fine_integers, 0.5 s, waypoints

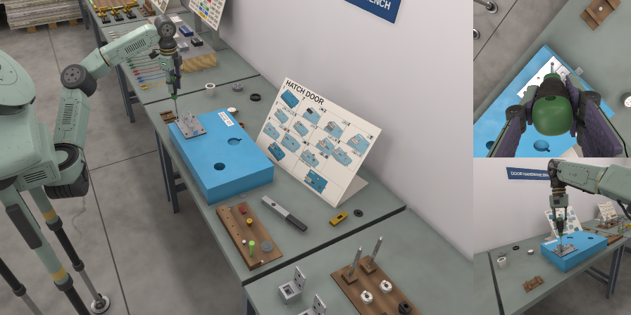R 696 289 275, 0 -1 -100, 73 68 0, 31. Base. Camera 349 -979 1042, 33 67 -67, 89 -45 0
69615,28903,27514,12575,28748,-93,3058,0,0,0

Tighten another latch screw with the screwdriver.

69602,28818,26992,12403,28906,-2,108,5,1,1
